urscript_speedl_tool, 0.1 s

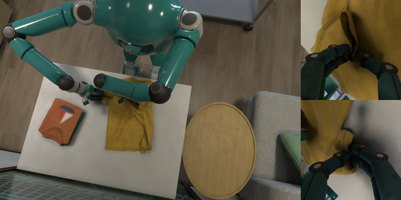R -278 1152 266, 51 86 -8, -83 47 -30, 0, tips 0 -8 146, 12 3 147, -12 5 147. L -107 1148 270, 54 84 -9, -82 50 -28, 7, tips 0 13 144, 12 -11 146, -12 -12 146. Base. Camera 1179, -1 98 21, 100 1 0

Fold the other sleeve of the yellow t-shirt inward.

speedl(in_tool([0.000, 0.000, 0.000, 0.00, 0.00, 0.00]), a=5) # right
rq_move(255) # right
set_thumb([0.000, 0.000, 0.000]) # right
set_index([0.000, 0.000, 0.000]) # right
set_middle([0.000, 0.000, 0.000]) # right
speedl(in_tool([0.001, 0.002, -0.010, 0.00, 0.00, 0.00]), a=5) # left
rq_move(195) # left
set_thumb([0.000, -0.010, -0.004]) # left
set_index([0.000, 0.019, 0.002]) # left
set_middle([0.000, 0.023, -0.006]) # left
set_base([0.000, 0.000, 0.00])
